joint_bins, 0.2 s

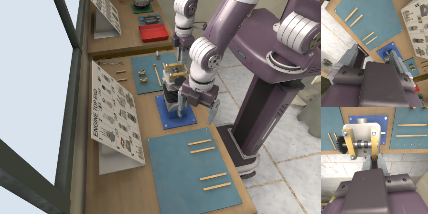R joints -27 13 33 105 1 28 17, 356 -34 273, -1 0 -100, 17 -99 -1, 20. L joints 13 14 32 103 0 31 31, 398 269 282, 0 0 -100, 70 -72 0, 94. Torso joints 824. Base. Camera 587 657 787, -12 -65 -75, -98 21 -2

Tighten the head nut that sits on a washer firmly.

127 128 128 127 127 129 47 55 128 128 128 128 128 128 128 255 128 128 128 128
